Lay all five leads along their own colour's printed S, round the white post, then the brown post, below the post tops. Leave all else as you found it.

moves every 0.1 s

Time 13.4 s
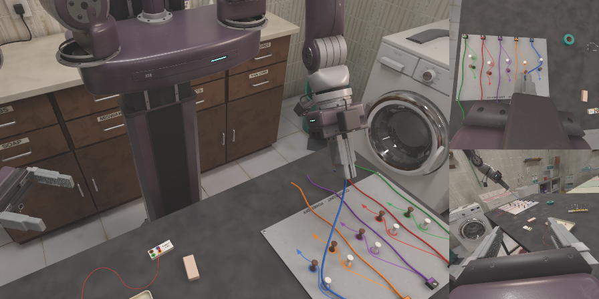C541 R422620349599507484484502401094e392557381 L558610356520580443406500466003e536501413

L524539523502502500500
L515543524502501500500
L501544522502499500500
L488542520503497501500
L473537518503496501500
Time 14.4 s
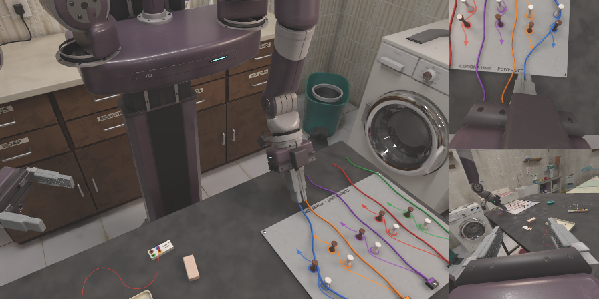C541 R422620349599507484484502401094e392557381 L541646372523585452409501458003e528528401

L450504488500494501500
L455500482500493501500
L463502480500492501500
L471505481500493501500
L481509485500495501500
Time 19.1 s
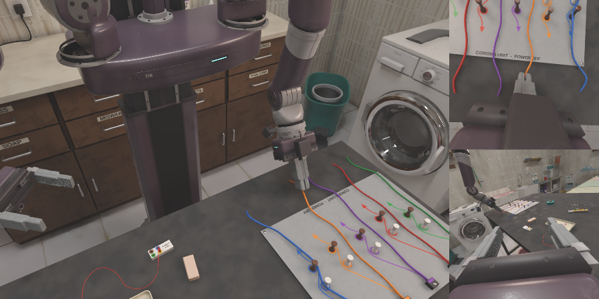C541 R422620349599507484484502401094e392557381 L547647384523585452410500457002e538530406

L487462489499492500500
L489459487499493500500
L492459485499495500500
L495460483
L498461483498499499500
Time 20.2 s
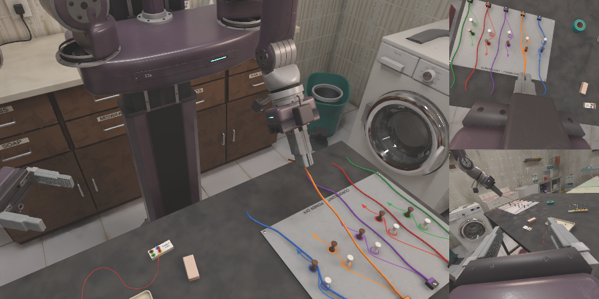C541 R422620349599507484484502401094e392557381 L542617371529583452414500449002e523501412

hold
hold
L499487490499499499500
L498474477498499499500
L494469466497498499500
L490471461497497498500
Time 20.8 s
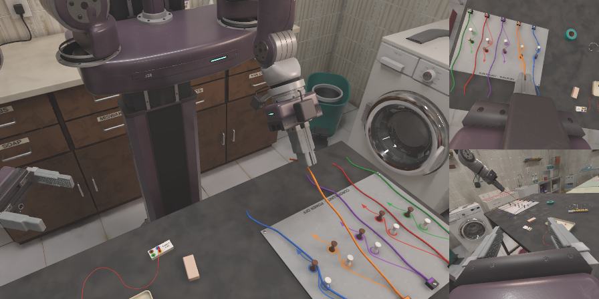C541 R422620349599507484484502401094e392557381 L541609363530581450415500448002e520495413

L483480457497496498500
L477491457498495499500
L473505461498495500500
L472516468499496500500
L476522478
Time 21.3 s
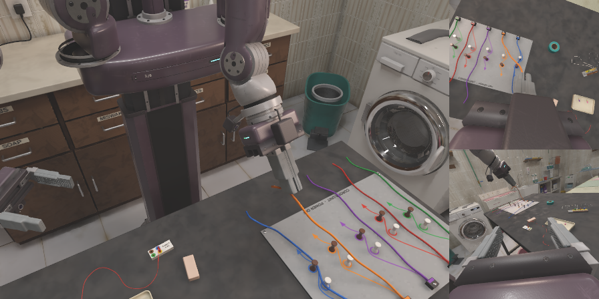C541 R422620349599507484484503401094e392557381 L528607342537579451419501441002e509498401

L482524487499499500500
L489523500500500501500
L497521512
L506517525501502502500
L515513534501503502500
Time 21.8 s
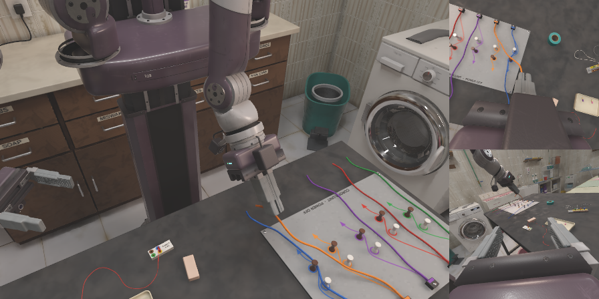C541 R422620349599507484484503401094e392557381 L524619343536580451419500441002e506507396

L522504536502503502500
L528493532501502501500
L535482526501504500500
L540476521500506499500
L546478519500508499500
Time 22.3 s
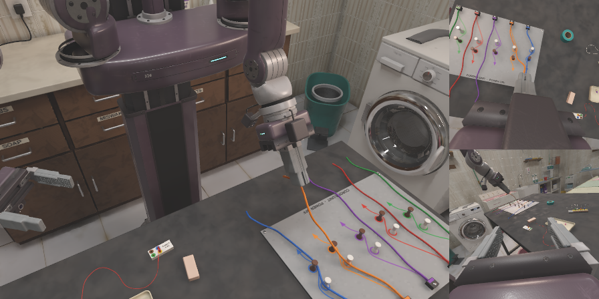C541 R422620349599507484484502401094e392557381 L539614358530581450415500448002e519500407

L550484517499508499500
L552491515499509499500
L552498514500509499500
L550506514500509499500
L545514515500508499500
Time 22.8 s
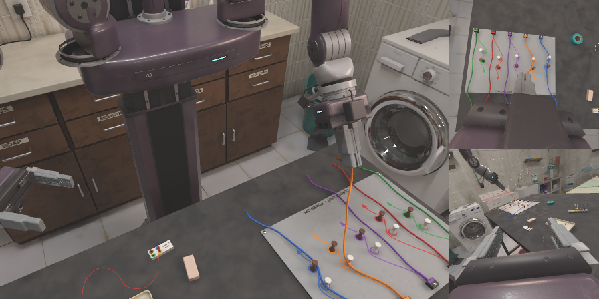C541 R422620349599507484484502401094e392558381 L565611364522581445407499462002e540499417

L537525519501505499500
L529534523501503500500
L518540524502501500500
L507541523502500500500
L492541522503498500500
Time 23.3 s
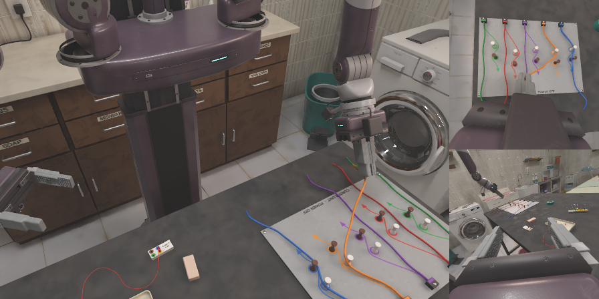C541 R422620349599507484484502401094e392557381 L578628375518582445405499468002e556513418

L478539520504496501500
L465534516503495501500
L456528511503495501500
L451522505502495500500
L448516501501495500500
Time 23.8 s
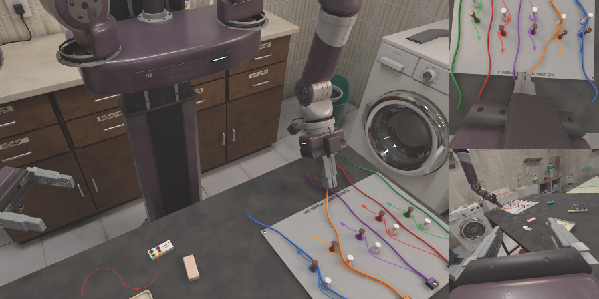C541 R422620349599507484484502401094e392557381 L560645382521585452408500460002e548527410

L447509494500494500500
L448503487499494501500
L453499480499493501500
L458498476499491501500
L466501476500491501500
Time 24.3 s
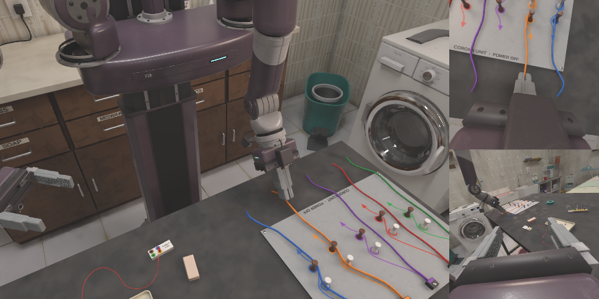C541 R422620349599507484484502401094e392557381 L535647375528584455415501448002e519529398

L474506478500493501500
L483510483500495501500
L491512489500497501520
L496508496
L499502498
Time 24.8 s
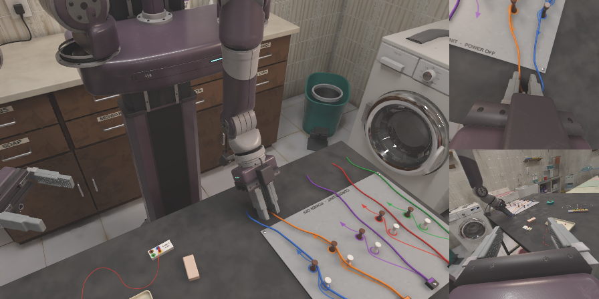C541 R422620349599507484484502401094e392557381 L527652367532585458420500441022e509533394

hold
hold
hold
L504487505500500500504
L510475510
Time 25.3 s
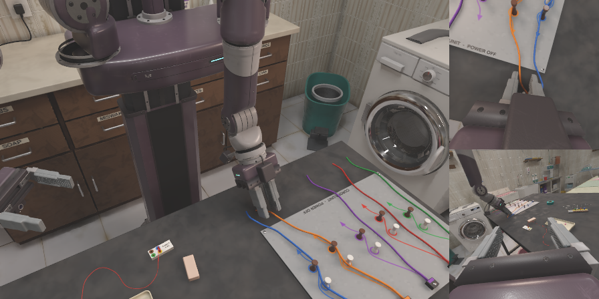C541 R422620349599507484484503401094e392557381 L527649368531585457419500441026e509532395

L520473521499501500500
L530480530
L537488537500501500500
L540493539501502499500
L539499539
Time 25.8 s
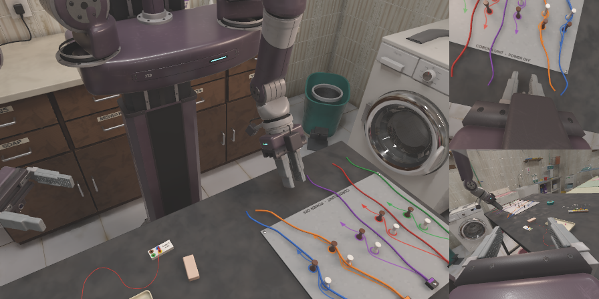C541 R422620349599507484484502401094e392557381 L544641383530585456418500443026e526523402

L537503538500501499500
L531504533
L524504525
L514503515500500500500
hold
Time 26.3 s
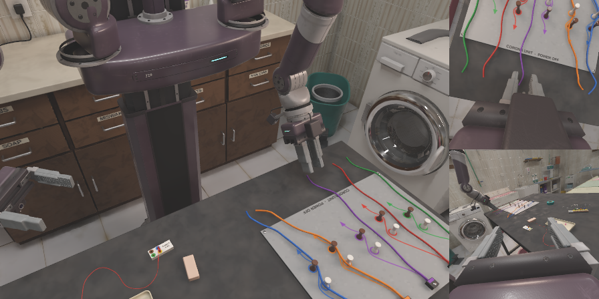C541 R422620349599507484484502401094e392558381 L556643395529585455417499445026e546525413

hold
hold
L506509495
L511518490
L511521491
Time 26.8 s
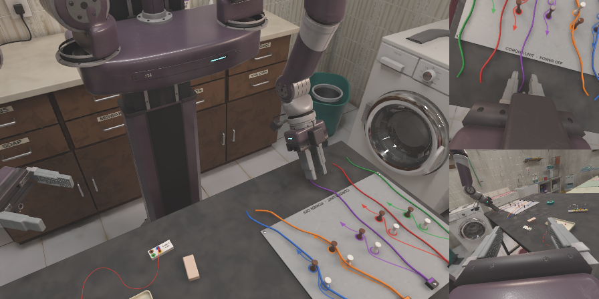C541 R422620349599507484484502401094e392557381 L559648392529585456417500444026e547529412

L507517495500499500500
L503511498
L501506500
hold
L500501501
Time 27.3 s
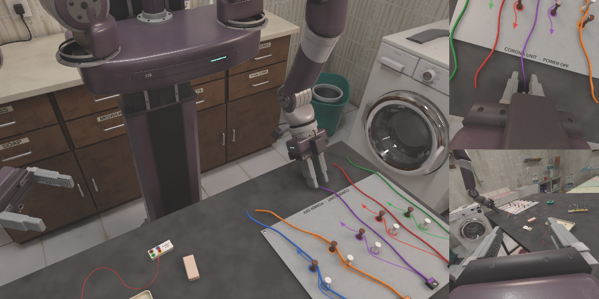C541 R422620349599507484484502401094e392557381 L560652391530585456417500444026e548534410

hold
L500501501500500500474
hold
L500501500
hold
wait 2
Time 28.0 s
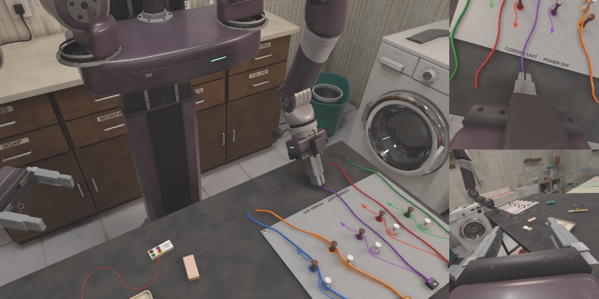C541 R422620349599507484484502401094e392557381 L560652392530585456417500444002e548534410

L501490499500502500500
L501477498500504500500
L501465497500506500500
L501460496500506500500
L500457492499505500500
